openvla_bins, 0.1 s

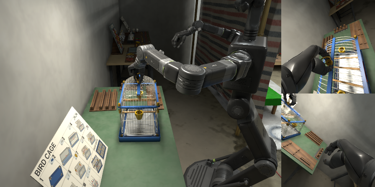R 281 -370 1589, -32 88 36, -93 -21 -30, 17, tips 15 31 124, 24 63 125, 7 63 125, -10 41 65, -21 39 60. L -10 -75 1156, 1 88 48, 48 42 -77, 18, tips 15 -31 124, 23 -64 125, 7 -63 125, -10 -43 56, -22 -41 51. Base. Camera 752, -2 -90 -44

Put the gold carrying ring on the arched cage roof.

128 128 128 128 128 128 45 128 128 128 128 128 128 128 128 128 128 128 128 128 128 128 128 128 127 128 158 143 7 128 128 128 128 128 128 128 128 128 128 128 128 128 128 128 128 128 128
